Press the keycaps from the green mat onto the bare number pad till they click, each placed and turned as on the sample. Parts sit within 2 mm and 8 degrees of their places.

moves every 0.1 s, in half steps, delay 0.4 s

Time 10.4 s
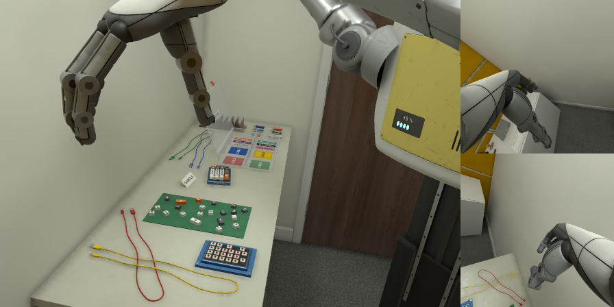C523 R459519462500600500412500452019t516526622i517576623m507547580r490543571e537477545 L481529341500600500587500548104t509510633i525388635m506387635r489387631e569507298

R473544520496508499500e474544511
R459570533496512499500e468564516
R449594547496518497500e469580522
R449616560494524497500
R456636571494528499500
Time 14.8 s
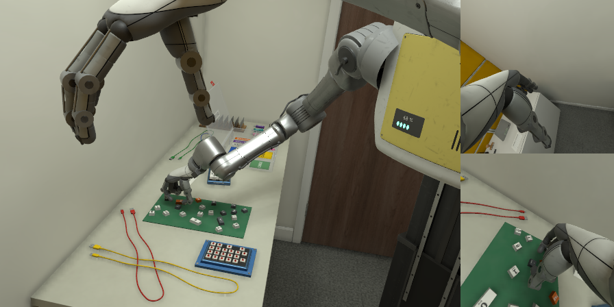C523 R467667530502600499408502538019t516526622i517576623m507547580r490543571e569586549 L481529342500600500587500548104t509510633i525388635m506387635r489387631e569507298

R505508497505502511500
R504508499505502511500
R504508499
R502506498
R500504498
R502504500
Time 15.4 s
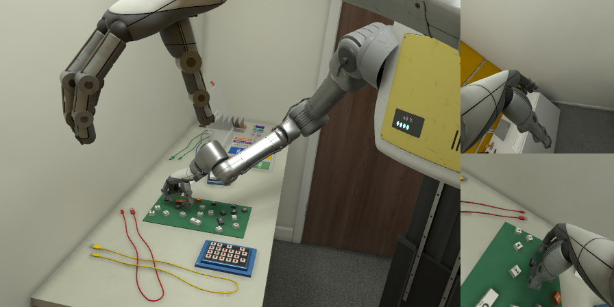C523 R467668530497600501408496539019t516526622i517576623m507547580r490543571e572589547 L481529342500600500587500548104t509510633i525388635m506387635r489387631e569507298

R502504500
R502504498
R502504498
R502504498
R502504500
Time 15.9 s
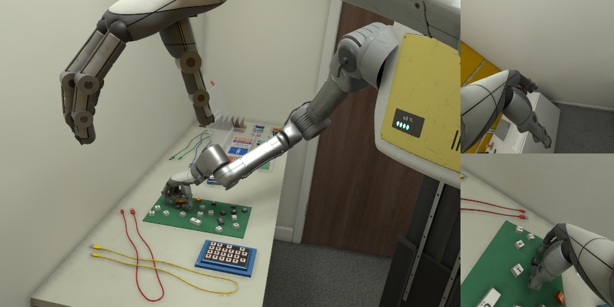C523 R467670530495600502408495539019t516526622i517576623m507547580r490543571e573591545 L481529342500600500587500548104t509510633i525388635m506387635r489387631e569507298

R502504500
R504506501
R502498500t500500501
hold
hold
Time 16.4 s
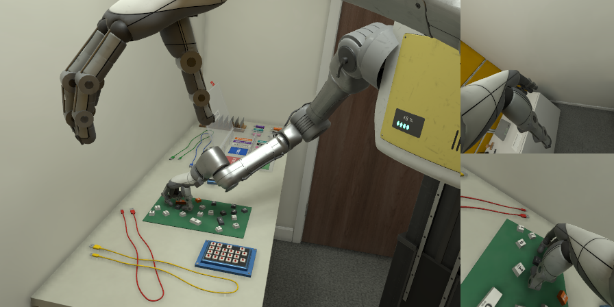C523 R467672530495600502408495539020t516526622i517576623m507547580r490543571e573592544 L481529342500600500587500548104t509510633i525388635m506387635r489387631e569507298

hold
hold
hold
R502494500497500494500
R502490498494500487500t500504500i500496500
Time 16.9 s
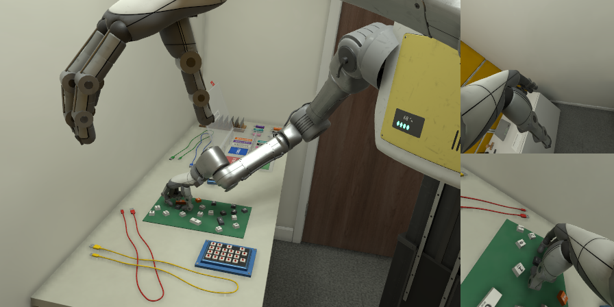C523 R467671530495600502408495539020t516525622i517576623m507547580r490543571e573592544 L481529342500600500588500548104t509510633i525388635m506387635r489387631e569507298

R500488498t501505500i500495500
R502492498499500496500t501505500
Rt501505500i501495500
Rt501505500i501495500
Rt501505500i501495500
Rt501505500i500495500
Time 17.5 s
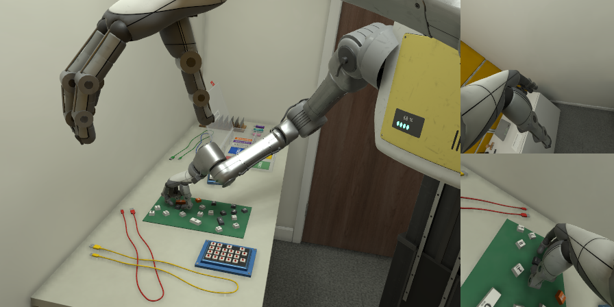C523 R467670530501600499408501539015t516528622i517573623m507547580r490543571e570589546 L481529342500600500587500548104t509510633i525388635m506387635r489387631e569507298

Rt501505500i500495500
Rt501505500i500495500
Rt501505500i501495500
Rt500501499i500498499
Rt500504498i501495497m500500499r500501499
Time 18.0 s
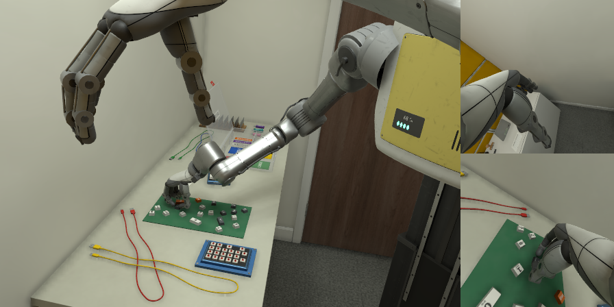C523 R467670530502600499408502539004t517536622i519566624m507547580r490543571e569589546 L481529342500600500587500548104t509510633i525388635m506387635r489387631e569507298

Rt501505498m500500497r500500497
Rm500500496
Rt501507498i501495498r500500497
R502496500t501508497i501494497m500500497r500500497
R502494500t501508497m500500497r500500497
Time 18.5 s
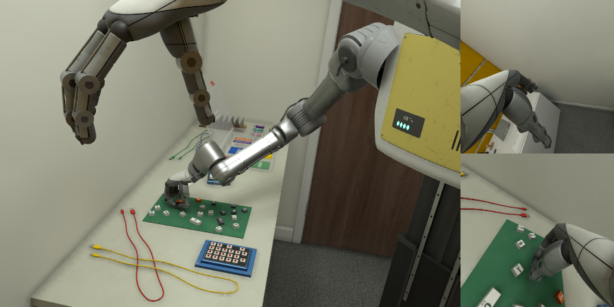C523 R467670530502600499408502539001t518538622i519564624m507547580r490543571e569589546 L481529342500600500587500548104t509510633i525388635m506387635r489387631e569507298

R504486499t501507497m500500497r500500497
R505478497t500504499m500500497r500501497
R507466491500492500500t500502500i500497500m500500497r500501497
R510468487500488500500t499499502i499501503m500500508r500500507
R507480491t500501502i500499503
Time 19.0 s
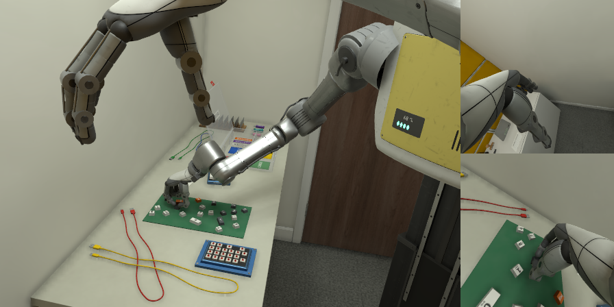C523 R467669530502600499408502539000t518539622i519563623m507547575r490543566e569588547 L481529342500600500587500548104t509510633i525388635m506387635r489387631e569507298

Rt500502501i500498501
Rt500501500i500499500
R502500500t500501499i500499499
R499508504500498500500t499496499i499503499
R497514506500496500500t498488500i499510500
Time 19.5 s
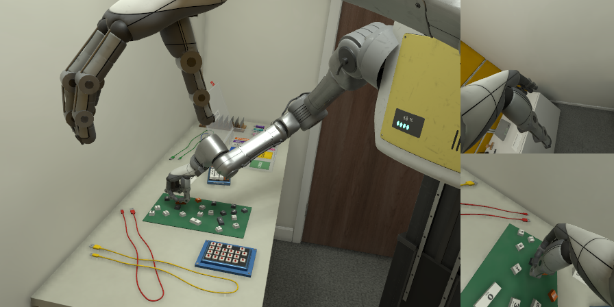C523 R468664528502600499406502534000t519544622i519559623m507546576r490543567e571585550 L481529342500600500588500548104t509510633i525388635m506387635r489387631e569507298

R495512507500496500500t497485500i498514500
R495508505500496502500
R497504504
R502502500
hold
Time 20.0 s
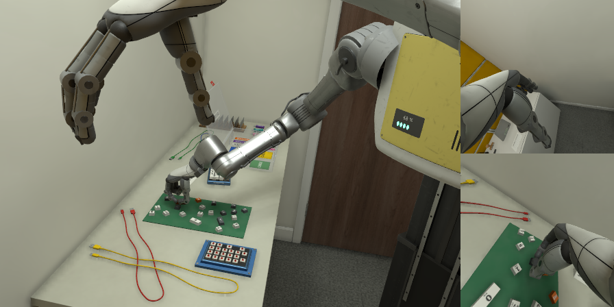C523 R468665529502600499406502533000t518543622i519560623m507547580r490544571e570585550 L481529342500600500588500548104t509510633i525388635m506387635r489387631e569507298

hold
R502506498t500501500i500499500
R503514496500502500500t501504500i501496500
R503512496t501505500i501495500
R502506498t501505500i501495500
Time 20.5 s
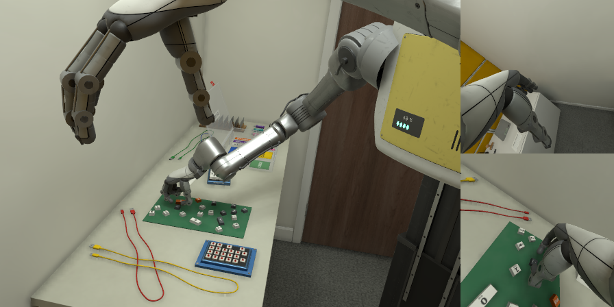C523 R467667530501600499405502531015t516529622i517573624m507547580r490544571e569586549 L481529342500600500587500548104t509510633i525388635m506387635r489387631e569507298

Rt501505500i500495500
Rt501505500i500495500
Rt501505500i500495500
Rt501504500i501495500
Rt500499500i501495500
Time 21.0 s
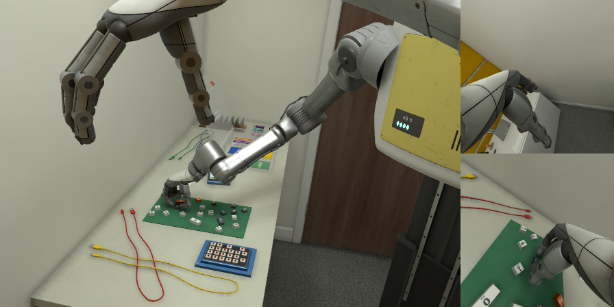C523 R467670529502600499405502532008t517533622i518568624m507547580r490544571e569587547 L481529342500600500587500548104t509510633i525388635m506387635r489387631e569507298

Rt500502499i500497498
Rt500505498i500496497m500500497r500500498
Rt501507498r500500497
Rt501508498i501496498m500500496
Ri501495498m500500497r500500497
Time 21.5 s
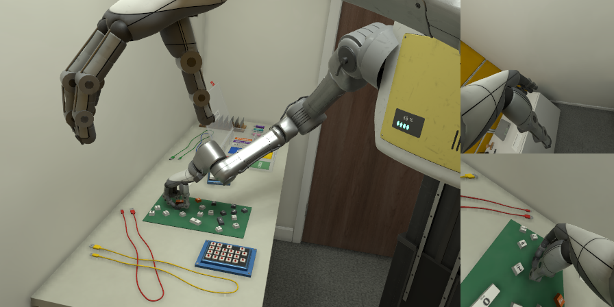C523 R467670529501600499405502532001t518538623i519563625m507547580r490544571e569588547 L481529342500600500587500548104t509510633i525388635m506387635r489387631e569507298

Rt501508497i501494497m500500497r500500497
R500494500t501508497m500500497r500500497
R500486500t501508497m500500497r500500497
R502476498
R512466490500492500500t501508497m500500497r500501497
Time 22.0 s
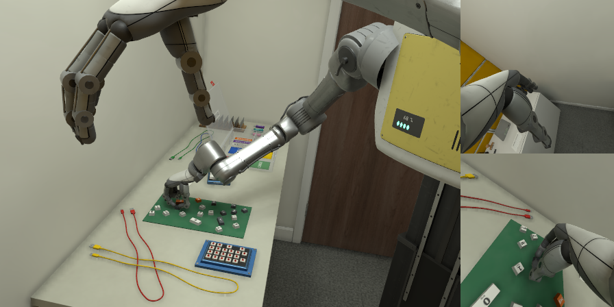C523 R467670529502600499405502532001t518538622i519563624m507547576r490544568e569588547 L481529342500600500587500548104t509510633i525388635m506387635r489387631e569507298

R520460474500480500500
R534460456500462500500t501508497m500500497
R545466440500446500500t501508497m500501498r499501499
R554480429500436500500e494434542
R557492423498430500500e481434536
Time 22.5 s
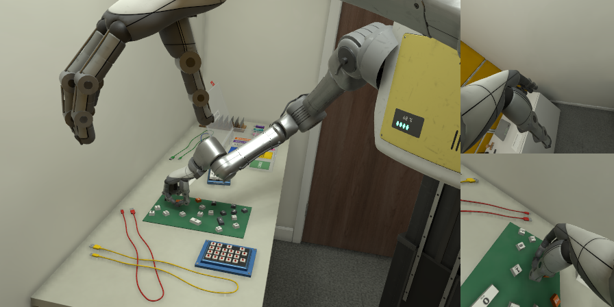C523 R467666529501600499405502530001t518538622i519563624m507547572r490544563e570585550 L481529342500600500588500548104t509510633i525388635m506387635r489387631e569507298

R559498422498428498500t501508497m500501499r500501499
R559498422498428498500
R559498422498430500500
R559498422498430500500
R559498422498428500500
